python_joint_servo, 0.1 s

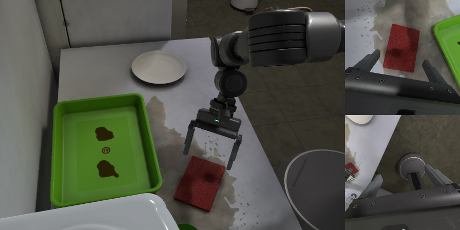R joints 142 -15 -115 79 -58 56 -171, 448 90 1129, 0 0 -100, 0 -100 0, 110. L joints 103 52 -139 106 -84 -19 68, 400 574 797, -11 58 -81, 98 20 1, 110. Torso joints 662. Camera 181 1109 1521, 38 -60 -71, -83 -56 3
right.servo_j([2.482, -0.260, -1.999, 1.385, -1.020, 0.982, -2.979])
right.gripper.move(0.110)
left.servo_j([1.793, 0.908, -2.418, 1.855, -1.460, -0.324, 1.183])
left.gripper.move(0.110)
torso.move(0.662)

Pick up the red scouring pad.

right.servo_j([2.482, -0.261, -2.000, 1.384, -1.020, 0.983, -2.980])
left.servo_j([1.773, 0.907, -2.418, 1.845, -1.446, -0.334, 1.181])
